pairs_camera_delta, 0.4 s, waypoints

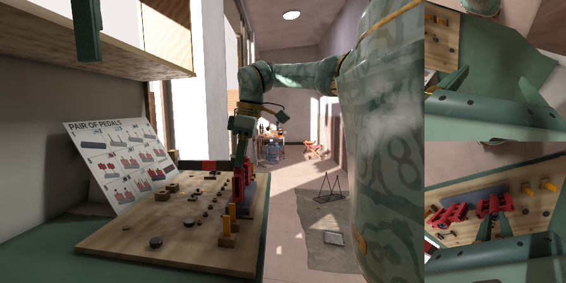R 71 52 594, -16 97 18, -27 14 -95, 18. L -129 -78 155, 5 99 13, -24 14 -96, 110. Base. Camera 1078, -5 -99 -13

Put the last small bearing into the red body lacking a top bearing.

R: position x=-2 y=+2 z=+0 rotation rx=-2.0 ry=+1.6 rz=-7.5 grip=-18 | L: position x=+0 y=+0 z=+0 | base forward=+0 left=+0 turn_left=+0.0
